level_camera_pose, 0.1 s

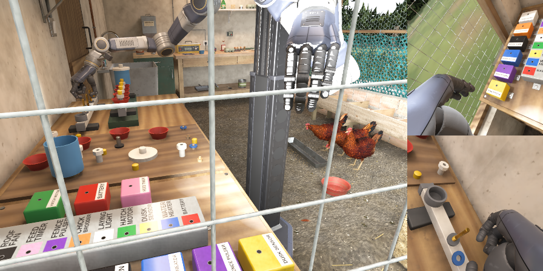R -512 268 1116, 0 100 0, -66 0 -75, 19, tips 17 23 106, 17 70 108, 6 44 74, -10 40 66, -22 39 60. L 157 111 451, 0 100 0, 38 0 93, 96, tips 15 12 123, 21 -106 124, 4 -106 125, -13 -107 122, -28 -104 102. Base. Camera 1221, -1 38 93, 100 2 0
R372567529500600500434500425019t500500500i500500500m500500500r500500500l500500500 L539528363500600500538500593096t500500500i500500500m500500500r500500500l500500500 B500500500

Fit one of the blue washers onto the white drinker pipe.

R372570529500600500435500424019
